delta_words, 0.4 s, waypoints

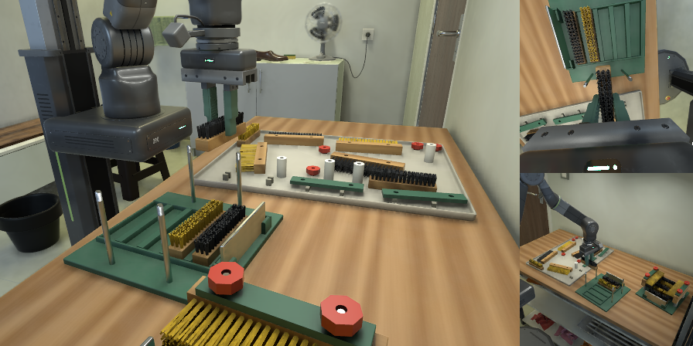R -64 153 574, 0 100 1, -89 0 45, 23. Base. Camera 301, 0 38 92, 100 1 0

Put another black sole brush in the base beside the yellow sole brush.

R left 47 down 33 near 76 tipaway 0 close 8 B500501500
